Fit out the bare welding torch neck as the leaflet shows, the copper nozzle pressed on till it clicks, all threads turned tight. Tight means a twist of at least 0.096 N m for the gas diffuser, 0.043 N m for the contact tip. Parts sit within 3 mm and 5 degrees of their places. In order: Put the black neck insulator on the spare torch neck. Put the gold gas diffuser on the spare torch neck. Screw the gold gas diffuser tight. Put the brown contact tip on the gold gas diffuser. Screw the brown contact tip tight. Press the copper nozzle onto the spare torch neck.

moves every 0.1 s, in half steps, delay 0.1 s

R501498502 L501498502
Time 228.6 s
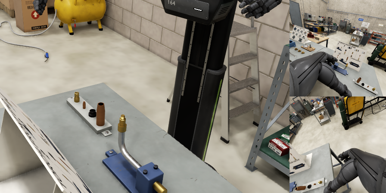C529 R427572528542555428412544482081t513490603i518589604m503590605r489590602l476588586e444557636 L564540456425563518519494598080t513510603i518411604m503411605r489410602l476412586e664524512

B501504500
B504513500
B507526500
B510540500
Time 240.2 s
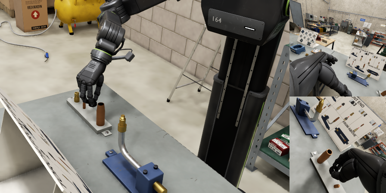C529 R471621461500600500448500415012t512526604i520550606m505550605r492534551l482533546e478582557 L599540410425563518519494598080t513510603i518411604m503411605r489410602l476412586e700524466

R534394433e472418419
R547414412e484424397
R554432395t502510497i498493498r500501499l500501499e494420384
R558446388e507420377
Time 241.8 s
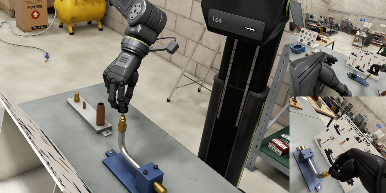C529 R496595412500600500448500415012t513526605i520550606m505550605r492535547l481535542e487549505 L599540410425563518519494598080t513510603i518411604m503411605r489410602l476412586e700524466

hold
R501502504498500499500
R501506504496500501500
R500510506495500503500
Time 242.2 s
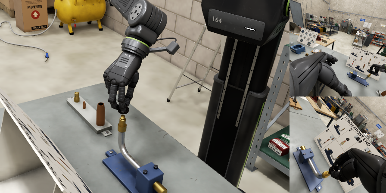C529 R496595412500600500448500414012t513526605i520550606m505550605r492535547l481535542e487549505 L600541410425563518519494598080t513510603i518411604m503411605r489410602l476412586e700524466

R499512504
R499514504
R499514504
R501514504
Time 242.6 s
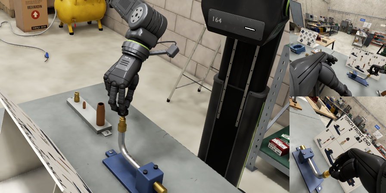C529 R496597412499600498448498415012t513526605i520550606m505550605r492535547l481535542e487550506 L599540410425563518519494598080t513510603i518411604m503411605r489410602l476412586e700524466

R499514504
R499514504
R499514504
R499514502
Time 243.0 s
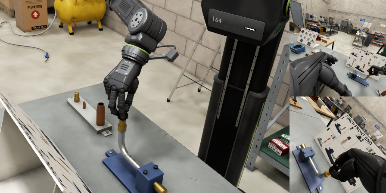C529 R496600412499600498448498415012t513526605i520550606m505550605r492535547l481535542e487551506 L599540410425563518519494598080t513510603i518411604m503411605r489410602l476412586e700524466

R499514502
R499514502
R501514504
R501514504
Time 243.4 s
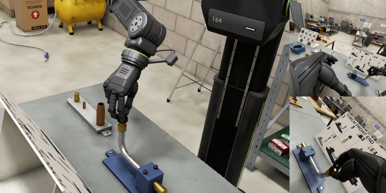C529 R496602412499600498448498415012t513525605i520550606m505550605r492535547l481535542e487552506 L600540410425563518519494598080t513510603i518411604m503411605r489410602l476412586e700524466

R499512502
R499512502t501510497m500498499r500501500
R499512502
R499512504
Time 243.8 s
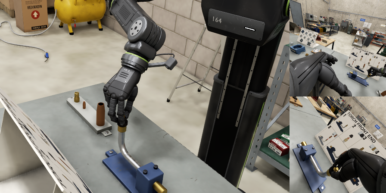C529 R496604412499600498448498415012t513525605i520550606m505550605r492536547l481535542e487554506 L599541410425563518519494598080t513510603i518411604m503411605r489410602l476412586e700524466

hold
R499498502
R499498502
hold
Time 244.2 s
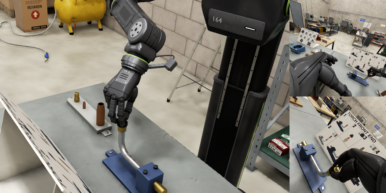C529 R496605412499600498448497415012t512525605i520550606m505550605r492536547l481535542e487554506 L600540410425563518519494598080t513510603i518411604m503411605r489410602l476412586e700524466

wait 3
Rt501507499i499496499m500499500
Rt500502500i500499500m500499500
Rt500499500i500501500m500501500
Rt500499500i500501500m500502500
Rt500498500i500502500m500503500
Rt500498500i500503500m500503500
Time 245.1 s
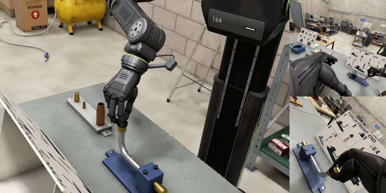C529 R496605412499600498448498415015t512523605i520551606m505551605r492536547l481535542e487554506 L599541410425563518519494598080t513510603i518411604m503411605r489410602l476412586e700524466

Rt500494499i500509499m500507500r500500501l500500501
Rt501489499i500514499m500512500r500500503l501498504
Rt501486499i500517499m500516500r500499504l500499503
Rt500484500i500517500m500518500r500498506l501499505
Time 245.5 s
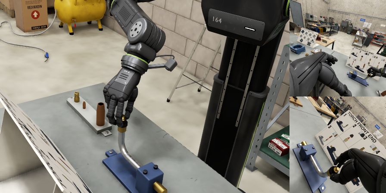C529 R496605412499600498448498415029t512517604i520559606m505558605r492536548l481535544e487554506 L599541410425563518519494598080t513510603i518411604m503411605r489410602l476412586e700524466

Rt500484500i500516500m500517500
Rt500490500l501499503
Rr500500502l500499502
hold
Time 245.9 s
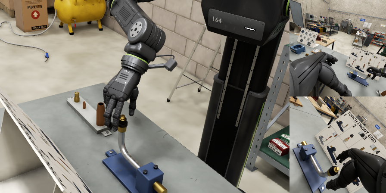C529 R496605412499600498448498415068t513499604i520579606m505579605r492534554l482533549e487554506 L599540410425563518519494598080t513510603i518411604m503411605r489410602l476412586e700524466

Rl500500501
hold
R501490504
R501470504r500499500
R498448508498500501500
R494430515485500508500
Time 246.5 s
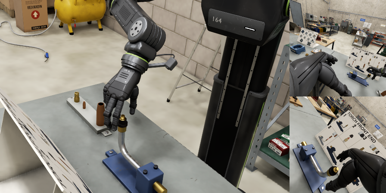C529 R496604412499600498448498415070t513498604i520581605m505581605r492534556l482533550e487553506 L599541410425563518519494598080t513510603i518411604m503411605r489410602l476412586e700524466

R488428528475500516500
R478442548465500521500
R468464566460500524500
R460490580460500524500
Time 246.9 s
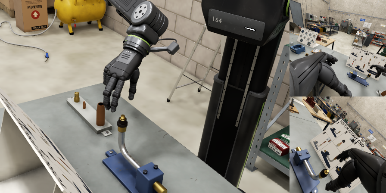C529 R493592416490598484449481416070t513498604i520581605m505581605r492533555l482533550e480549516 L600541410425563518519494598080t513510603i518411604m503411605r489410602l476412586e700524466

R458508586462500522500
R460516580470500516500
R465518571480500511500e473514580
R475518557488498507500e481464551
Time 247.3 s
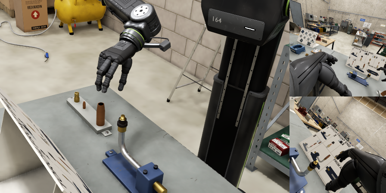C529 R486592428479591465453459422070t513498604i520581605m505581605r492533555l482533550e473553531 L599540410425563518519494598080t513510603i518411604m503411605r489410602l476412586e700524466

R479514542493500504500e491402518
R486508527e499402498 Le499500498
hold
hold
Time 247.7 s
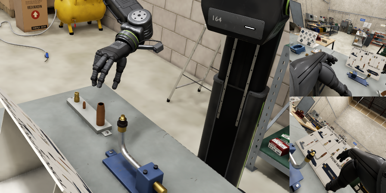C529 R484594434477589460454454424070t513498604i520581605m505581605r492533555l482533550e472543534 L599540410425563518519494598080t513510603i518411604m503411605r489410602l476412586e700523466

hold
hold
R489504522505500497500
R478510541510500495500
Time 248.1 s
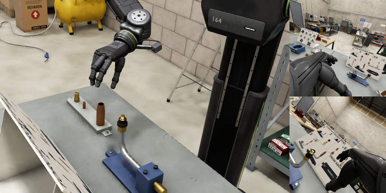C529 R483594434477589461454454424070t513498604i520581605m505581605r492533555l482533550e472540534 L599540410425563518519494598080t513510603i518411604m503411605r489410602l476412586e700524466

R460518565517500492500
R448524585520500489500
R438528599523500486500
R435532610525500484500
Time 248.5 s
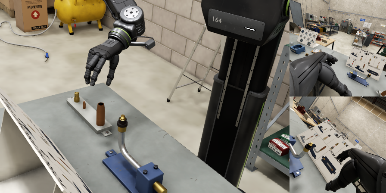C529 R477598445481593469452463420070t513498604i520581605m505581605r492533555l482533550e470539546 L599540410425563518519494598080t513510603i518411604m503411605r489410602l476412586e700524466

R432532613528500483500
R432534613528500483500e501502596
R432536611528500483500e505512591
R435542608528500483500e508518581
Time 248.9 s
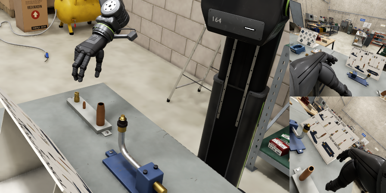C529 R467603461488598481450478416070t513498604i520581605m505581605r492533555l482533550e469538558 L599540410425563518519494598080t513510603i518411604m503411605r489410602l476412586e700524466

R442552598525500484500
R452562580523500486500
R468564551517500490500e500526513
R484560527512500495500
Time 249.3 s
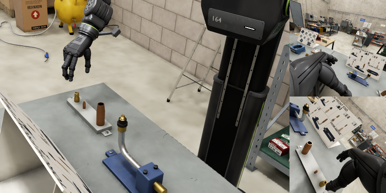C529 R457612479498600497449496414070t513498604i520581605m505581605r492533555l482533550e471542570 L599540410425563518519494598080t513510603i518411604m503411605r489410602l476412586e700524466

R495540509
R501522504
R501506502
hold
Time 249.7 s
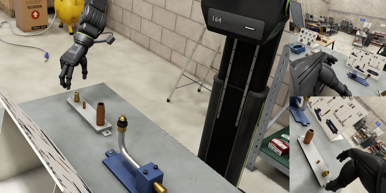C529 R455619481500600500449500414070t513498604i520581605m505581605r492533555l482533550e471544570 L599540410425563518519494598080t513510603i518411604m503411605r489410602l476412586e699524466

hold
hold
Rm500499500
Rt500498500i498502500m500490499
Rt500495500i496506500m499467485
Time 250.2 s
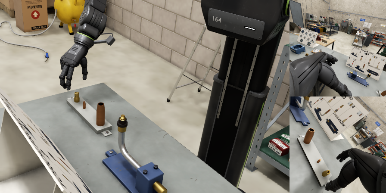C529 R455619481500600501448500414070t513498604i519581605m505578605r492533555l482533550e471544570 L599540410425563518519494598080t513510603i518411604m503411605r489410602l476412586e699524466

Rt500493499i494507498m500461470
Rt500494499m501470461
Ri497503499
hold
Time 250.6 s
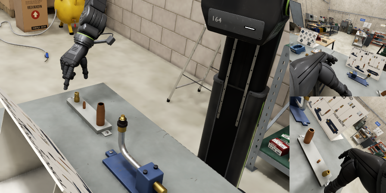C529 R455619481500600500448500414061t512490603i513589604m505537566r492533555l482533550e471544570 L599540410425563518519494598080t513510603i518411604m503411605r489410602l476412586e699524466

Rm500499496
hold
R501506502t500505501i499494501
R501522502t500511501i499489501
R502538501t500512501i500489501
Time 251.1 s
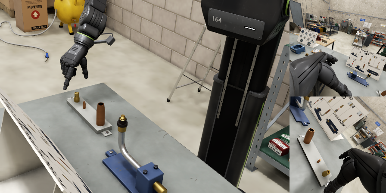C529 R455619481500600500448500414059t512491604i513588604m505536563r492533555l482533550e471544570 L599540410425563518519494598080t513510603i518411604m503411605r489410602l476412586e699524466

R502550501t500512500i500488500
R502550501t500511500i500487500
R501544502t500512500i500487500
R503530503
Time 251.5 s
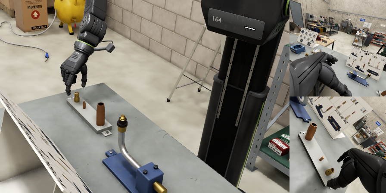C529 R455626481500600501448500414035t513506605i512571605m505536562r492533555l482533550e470547567 L599540410425563518519494598080t513510603i518411604m503411605r489410602l476412586e699524466

Rm500500499r500500499l500500499
Rt500499500m500501500r499500500l501500500
Rt500502500i500497500l501500500
Rt500504500m500500501r500500501l500500501
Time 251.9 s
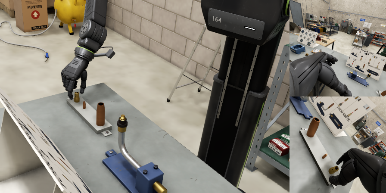C529 R456630481500600500448500414024t513513605i513563605m505537562r491533555l483533550e470549566 L599540410425563518519494598080t513510603i518411604m503411605r489410602l476412586e699524466

hold
Rt500505499i500496499m500500499r500500499l500500499
Rt500504500i500496500m500500499r500501500l500500499
Rt500504500i500496500
